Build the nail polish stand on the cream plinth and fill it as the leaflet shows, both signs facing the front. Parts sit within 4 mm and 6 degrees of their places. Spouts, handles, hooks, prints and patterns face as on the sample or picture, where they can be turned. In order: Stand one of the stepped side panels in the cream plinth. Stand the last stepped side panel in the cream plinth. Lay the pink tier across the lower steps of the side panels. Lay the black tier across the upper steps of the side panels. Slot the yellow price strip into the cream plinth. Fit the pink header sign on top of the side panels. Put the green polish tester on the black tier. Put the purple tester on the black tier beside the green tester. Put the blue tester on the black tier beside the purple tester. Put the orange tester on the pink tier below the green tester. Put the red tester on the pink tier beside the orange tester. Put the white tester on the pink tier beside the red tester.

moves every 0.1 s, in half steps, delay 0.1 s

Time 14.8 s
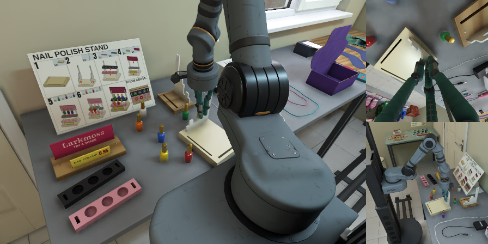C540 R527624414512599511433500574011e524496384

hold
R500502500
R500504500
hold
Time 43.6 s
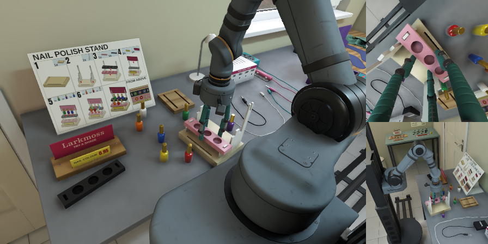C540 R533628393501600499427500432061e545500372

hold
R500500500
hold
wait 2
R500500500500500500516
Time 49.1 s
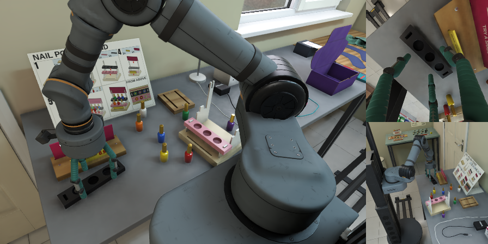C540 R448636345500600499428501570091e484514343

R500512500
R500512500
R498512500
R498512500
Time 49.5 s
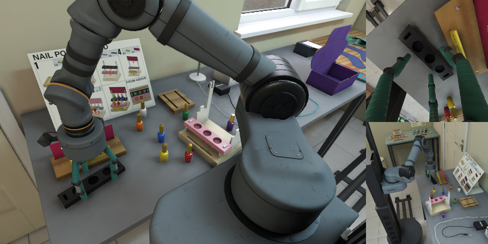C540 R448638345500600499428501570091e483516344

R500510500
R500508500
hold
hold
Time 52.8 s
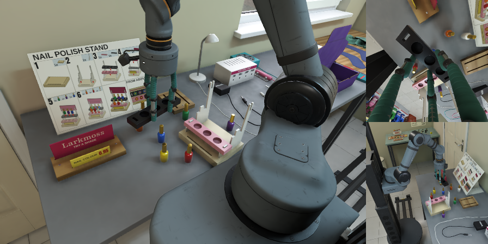C540 R490602388500600499424500565062e527491361

R541494517502462500500
R543494516500462500500
R543494514500462498500
R543498514500464498500
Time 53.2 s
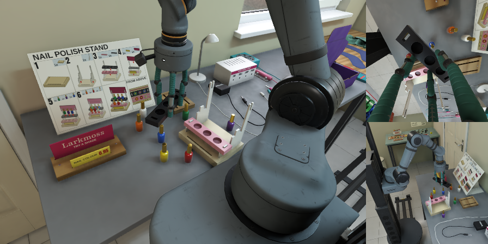C540 R499601392500600500409500541062e534489361

R545500512500464498500
R547500510500462500500
R547500510500462500500
R549502510500462500500
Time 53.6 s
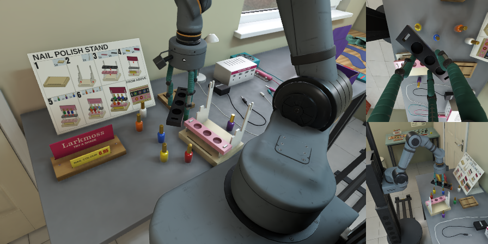C540 R509601394500600500401500514062e539488361

R547502510500464498500
R548502508500464498500
R546502508500462500500
R542504507500462500500
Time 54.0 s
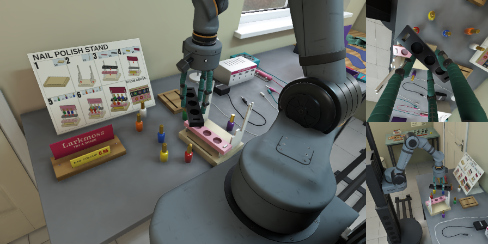C540 R520601396501600500401501486062e545488361

R542504507500462500500
R538504507500462498500
R536502507500464498500
R532504507500464500500
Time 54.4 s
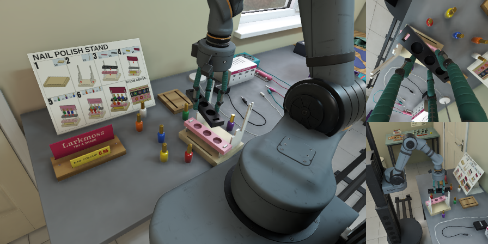C540 R528602398500600500409500458062e550487361

R532506507500464500500
R538508505500470500500e522508500
R542512507500478500500
R538518507
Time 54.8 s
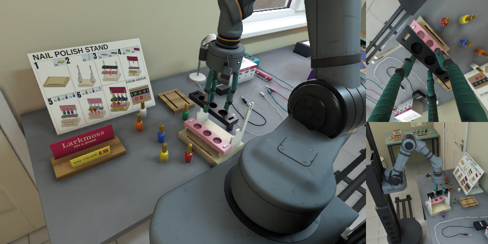C540 R536603399501600500423500437062e554488361

R528524506
R512520503500500498500
R502510500
R500504498
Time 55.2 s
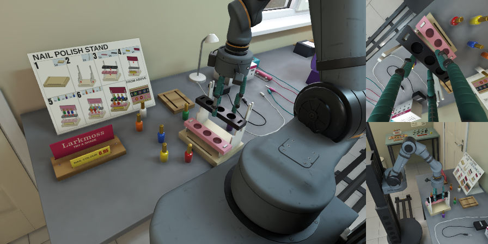C540 R542608400500600499426500433062e557490363

hold
R500500500
hold
hold
R500502502500500502500
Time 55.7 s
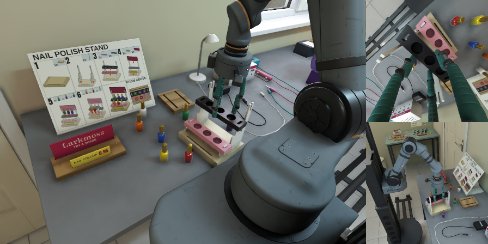C540 R542608400501600500426500433062e556490363

R504502506
R505504506498502502500
R504508504
R500510502
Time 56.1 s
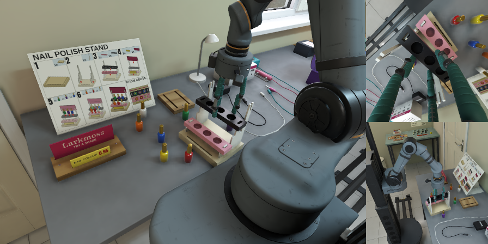C540 R542609401500600499426499433062e557491364

R498510500
R500510498
R500508500
R500506500
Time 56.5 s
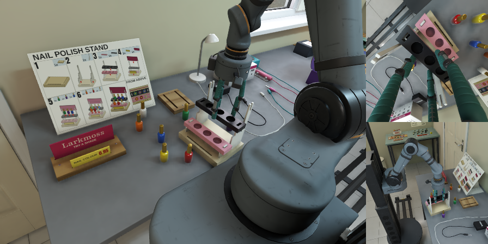C540 R542611401500600499425499433062e556492366

R500504500
R500504500
R500504500
R500506500
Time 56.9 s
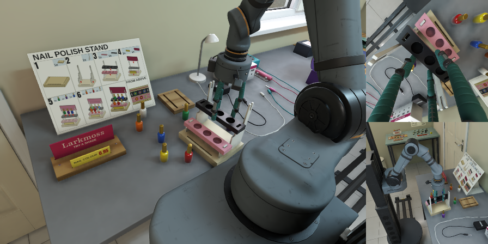C540 R542613401500600499425499434062e556493367

R500508500
R500510500
R500510500
R500510500
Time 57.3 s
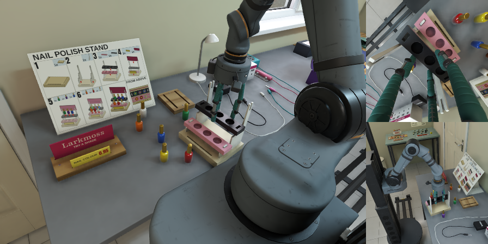C540 R542614401500600499425499434062e556494368

R500510500
R500510500
hold
R500502500
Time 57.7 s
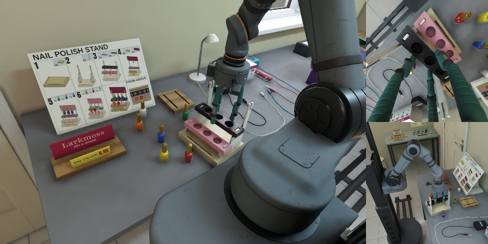C540 R542617401500600499425499433062e555495369

R500502500
R500504500
R500504500
hold
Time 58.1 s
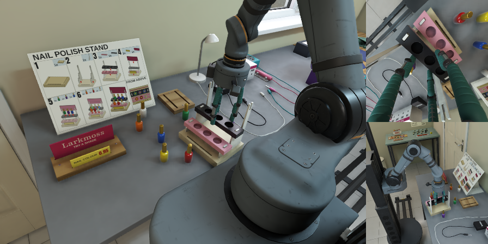C540 R542617401500600499425499433062e555495370

hold
R500502500500500500516
hold
hold
hold
